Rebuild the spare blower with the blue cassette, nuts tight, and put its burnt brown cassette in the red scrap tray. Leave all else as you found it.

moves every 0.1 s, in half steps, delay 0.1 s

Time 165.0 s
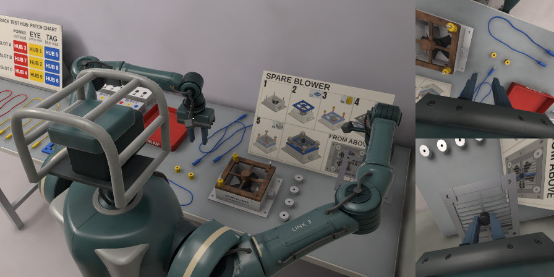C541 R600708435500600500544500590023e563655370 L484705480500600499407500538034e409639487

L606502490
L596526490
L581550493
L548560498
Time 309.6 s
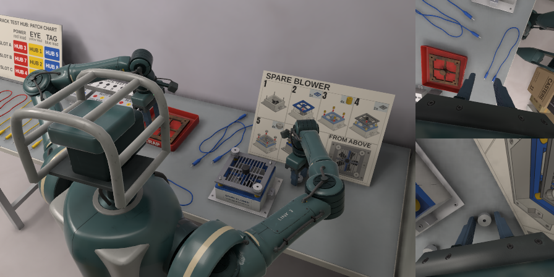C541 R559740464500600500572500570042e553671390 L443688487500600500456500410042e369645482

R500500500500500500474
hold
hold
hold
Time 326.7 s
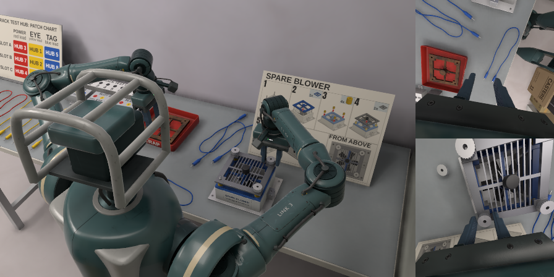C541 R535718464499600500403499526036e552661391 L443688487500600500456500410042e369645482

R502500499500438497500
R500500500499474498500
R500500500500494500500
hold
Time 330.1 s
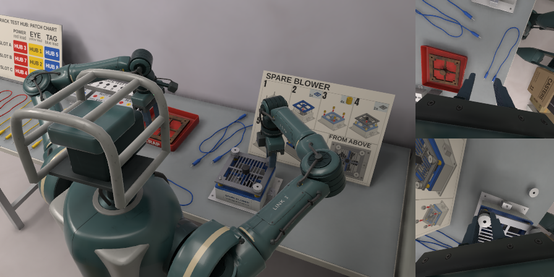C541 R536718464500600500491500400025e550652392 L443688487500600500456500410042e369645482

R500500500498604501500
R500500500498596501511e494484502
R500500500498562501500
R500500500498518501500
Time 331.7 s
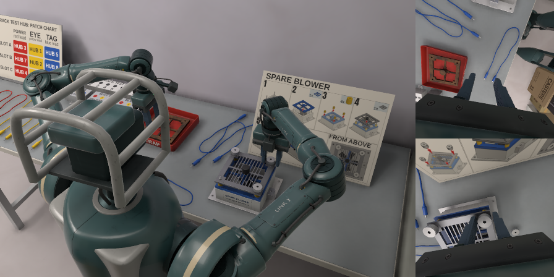C541 R536718464500600500597500474036e552656391 L443688487500600500456500410042e369645482

R500500500502396499500
R500500500502396499500
R500500500500398497500
R500500500499398498500
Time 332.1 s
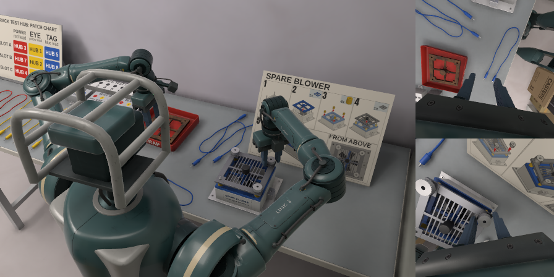C541 R536718464500600500587500550036e552657391 L443688487500600500456500410042e369645482

R498500501500398500500
R500500500502398499500
R502500499502396499500
R500500500500398500500
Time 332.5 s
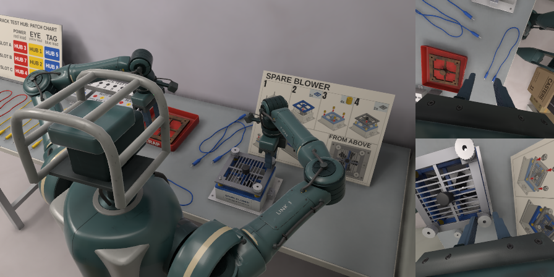C541 R536718464500600500526500597036e552659391 L443688487500600500456500410042e369645482

R500502500500398500500e500500500
R498500501502398499500
R500498500502398499500
R500500500500396497500
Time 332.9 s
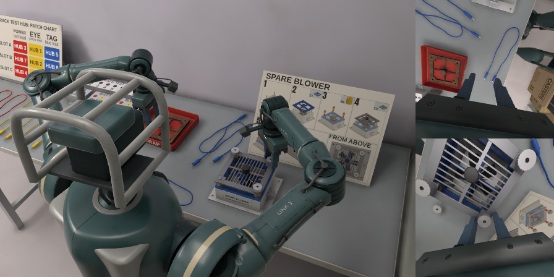C541 R535718464500600500450500587036e552660391 L443688487500600500456500410042e369645482

R500500500500396497500
R500500500500396500500
R500500500500398500500
R500502500502406499479
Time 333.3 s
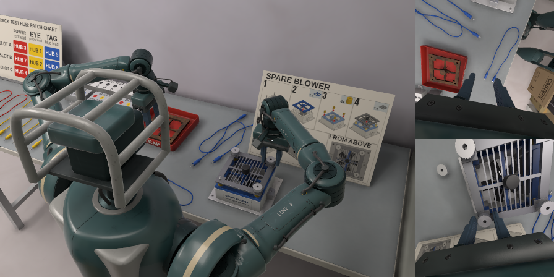C541 R536718464500600500403500526036e552661391 L443688487500600500456500410042e369645482

R500502500502438499500
R500500500499474498500
hold
R500498500500500500500
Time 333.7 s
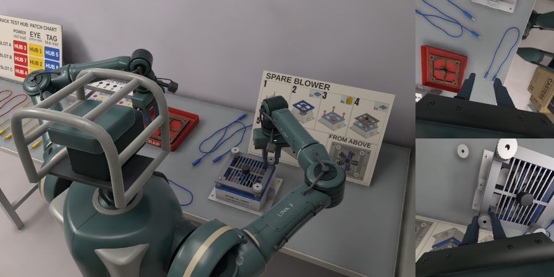C541 R536718464500600500400500497025e552661391 L443688487500600500456500410042e369645482

hold
hold
hold
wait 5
R500496500500544500500
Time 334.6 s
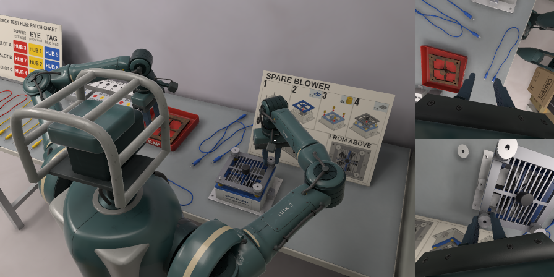C541 R536718464500600500400500497025e552661391 L443688487500600500456500410042e369645482

R500496500498588501500
R500498500500602503500e500492497
R500498500501602502500
R500498500501602502500
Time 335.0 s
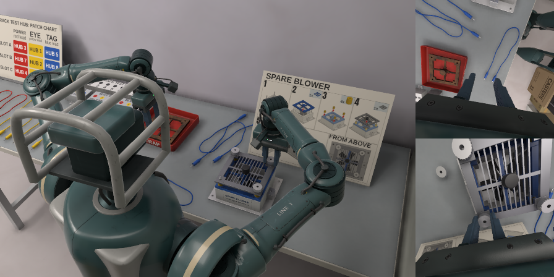C541 R536718464500600500423500564024e552660391 L443688487500600500456500410042e369645482

R500498500500602503500
R500498500500604503500
R500498500501602502500
R500498500501602502500
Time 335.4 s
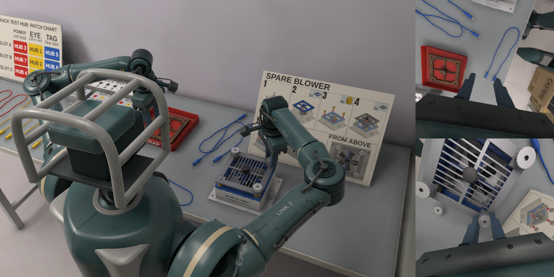C541 R536718464500600500490500599024e552660391 L443688487500600500456500410042e369645482

R500498500500602503500e498488501
R500498500500602503500
R500498500500604500500
R500498500498602501500
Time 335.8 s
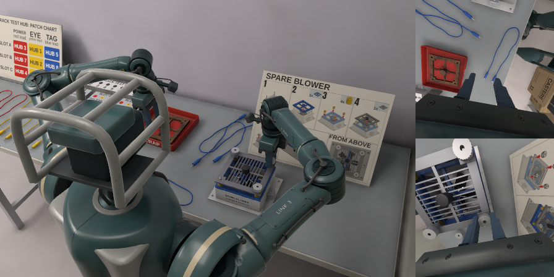C541 R536718464500600500563500577024e552658391 L443688487500600500456500410042e369645482

R500498500498602501500
R501498502498602501500
R501498502498604501500
R501498502501604502500
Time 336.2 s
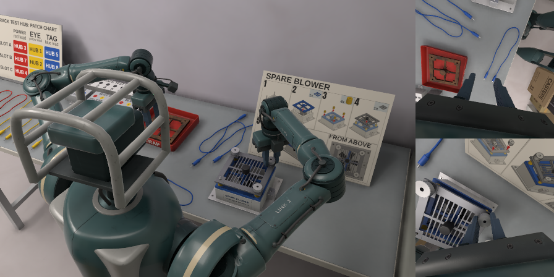C541 R536718464500600500599500510024e552657391 L443688487500600500456500410042e369645482

R501498502501604502500
R501498502500602503500
R501498502500602503500e497488500
R501498502500604503500
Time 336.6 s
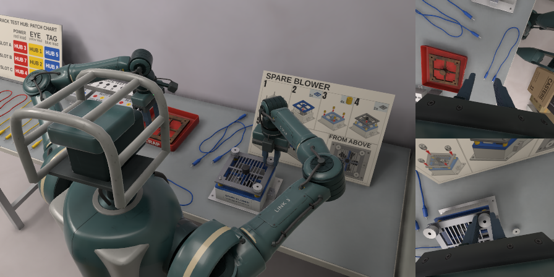C541 R535718464500600500578500437024e551655391 L443688487500600500456500410042e369645482

R501498502500604500500
R501498502500602500500
R501498502500602500500
R501498502500604503500
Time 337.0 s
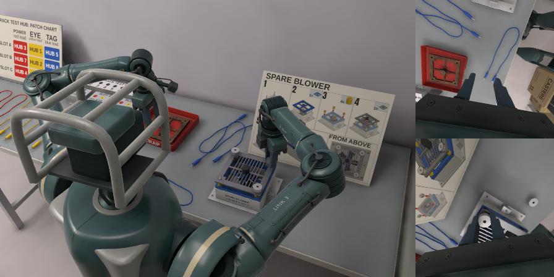C541 R535718464501600500510500401024e551653392 L443688487500600500456500410042e369645482

R501498502500602503500
R500498500500602500500
R500498500500596500511e494482502
R500498500498562501500
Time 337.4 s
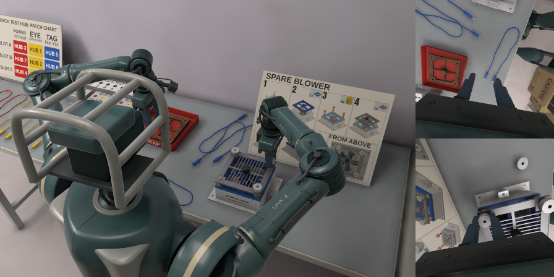C541 R536718464500600500438500421027e550650392 L443688487500600500456500410042e369645482

R500498500498518501500
R502502499500464500500
R502502499502420499500
R500502500502400499500
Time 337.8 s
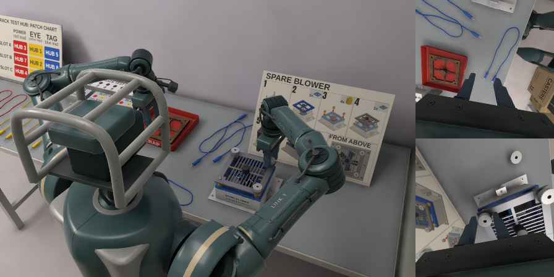C541 R536718464500600500456500410035e550651392 L443688487500600500456500410042e369645482

R500500500500398500500
R500500500499398498500
R500500500500398497500
R498500501502396499500
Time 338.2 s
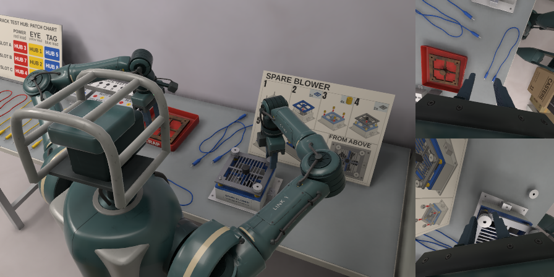C541 R536718464500600500532500405035e551654392 L443688487500600500456500410042e369645482

R500500500500396500500
R500500500500396500500
R500500500502398499500
R500500500502398499500e502502499
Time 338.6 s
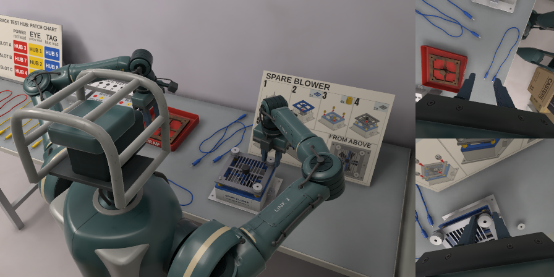C541 R536718464500600500590500456035e551656391 L443688487500600500456500410042e369645482

R500500500502398499500
R500500500502398499500
R500500500500398500500
R500500500500398500500
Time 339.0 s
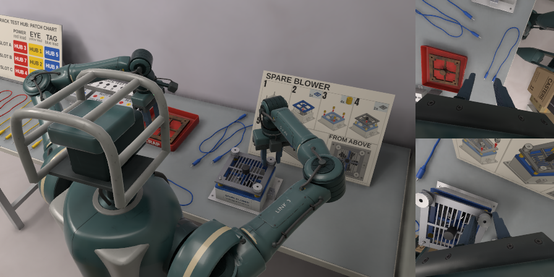C541 R536718464500600500595500532035e552657391 L443688487500600500456500410042e369645482

R500500500502398499500
R502500499502398499500
R500500500500396500500
R500500500499398498500e498500501
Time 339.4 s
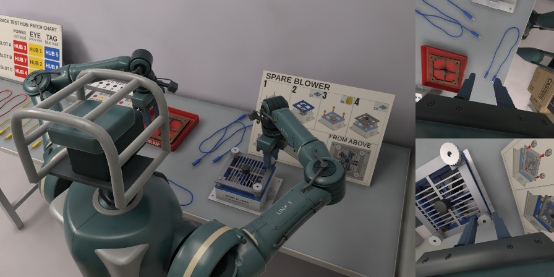C541 R536718464500600500544500590035e552659391 L443688487500600500456500410042e369645482

R500500500500398497500
R500500500502398499500
R500502500500398500500
R500500500500398500500
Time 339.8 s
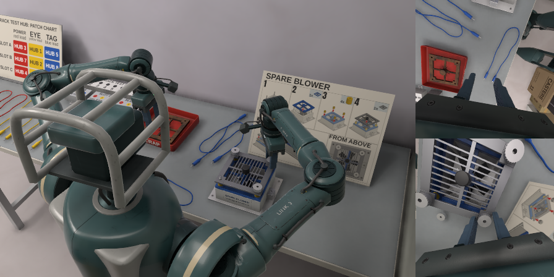C541 R536718464500600500468500595035e552660391 L443688487500600500456500410042e369645482

R498498501502398499500
R500500500502398499500
R500500500500398500500
R500500500500396500500
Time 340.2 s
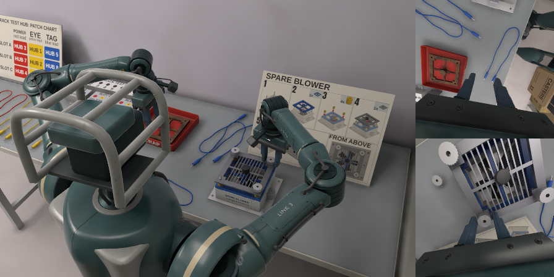C541 R536718464499600500410500545035e552661391 L443688487500600500456500410042e369645482

R500500500500404497479e498496501
R500500500502438499500
R500500500500474500500
hold
